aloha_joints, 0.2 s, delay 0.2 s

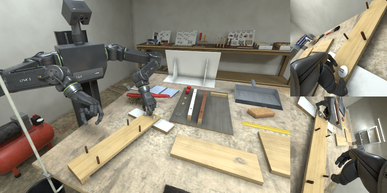R joints 86 48 -79 101 67 -58 -9, 608 -159 153, 39 -24 -89, 53 85 0, 27, tips 12 20 104, 20 59 105, 6 59 105, -8 34 56, -18 33 50. L joints 78 47 -88 109 48 -65 61, 551 142 35, 0 0 -100, -99 17 0, 25, tips 13 -13 91, 13 -66 91, 5 -36 62, -8 -34 55, -18 -33 49. Torso joints 598. Base. Camera 1089 -268 476, -72 53 -45, 61 79 -3
[1.357, 0.822, -1.543, 1.903, 0.839, -1.127, 1.062, 0.31, 0.013, -0.013, 0.091, 0.013, -0.066, 0.091, 0.005, -0.036, 0.062, -0.008, -0.034, 0.055, -0.018, -0.033, 0.049, 1.499, 0.831, -1.383, 1.763, 1.168, -1.017, -0.160, 0.33, 0.012, 0.020, 0.104, 0.020, 0.059, 0.105, 0.006, 0.059, 0.105, -0.008, 0.034, 0.056, -0.018, 0.033, 0.050, 0.598, 0.000, 0.000, 0.000]

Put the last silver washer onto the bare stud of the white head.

[1.434, 0.833, -1.537, 1.928, 0.916, -1.169, 1.046, 0.33, 0.013, -0.013, 0.090, 0.013, -0.066, 0.091, 0.005, -0.037, 0.062, -0.008, -0.034, 0.055, -0.017, -0.033, 0.050, 1.497, 0.832, -1.384, 1.764, 1.166, -1.016, -0.159, 0.33, 0.013, 0.020, 0.104, 0.020, 0.059, 0.105, 0.006, 0.059, 0.105, -0.008, 0.034, 0.055, -0.018, 0.033, 0.050, 0.599, 0.000, 0.000, 0.000]
